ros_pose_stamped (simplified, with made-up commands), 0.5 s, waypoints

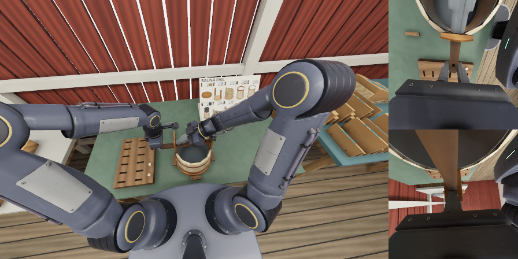R 358 24 230, 0 82 -57, -100 0 0, 0. L 358 113 207, 0 0 -100, -100 1 0, 19. Base. Camera 44 -9 771, 57 -7 -82, -13 -99 0
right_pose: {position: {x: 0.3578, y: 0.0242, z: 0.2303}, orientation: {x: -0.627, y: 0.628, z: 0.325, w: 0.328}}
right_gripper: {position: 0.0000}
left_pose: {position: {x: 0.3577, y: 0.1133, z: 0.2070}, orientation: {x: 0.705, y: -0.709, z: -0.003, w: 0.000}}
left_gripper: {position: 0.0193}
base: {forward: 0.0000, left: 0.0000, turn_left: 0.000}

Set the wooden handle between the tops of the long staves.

right_pose: {position: {x: 0.3581, y: 0.0242, z: 0.2305}, orientation: {x: -0.627, y: 0.628, z: 0.325, w: 0.328}}
right_gripper: {position: 0.0005}
left_pose: {position: {x: 0.3577, y: 0.0838, z: 0.2076}, orientation: {x: 0.704, y: -0.710, z: -0.002, w: 0.002}}
left_gripper: {position: 0.0014}
